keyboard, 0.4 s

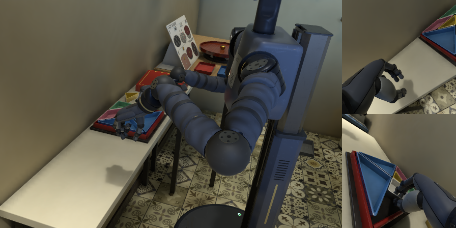R -64 647 1268, -35 92 -20, -79 -40 -46, 3, tips 15 38 124, 24 56 126, 6 55 126, -10 43 56, -22 42 51. L -82 551 890, 0 100 0, 95 0 -32, 23, tips 15 -28 125, 24 -66 125, 6 -66 125, -9 -40 66, -21 -39 60. Base. Camera 679, 4 46 89, 100 -9 0

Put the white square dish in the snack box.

R> a6 r41 w14 i1 e6 l1 z21 thumb 0 -10 0 index 0 10 0 middle 0 10 0 ring 0 -2 4 little -1 0 2
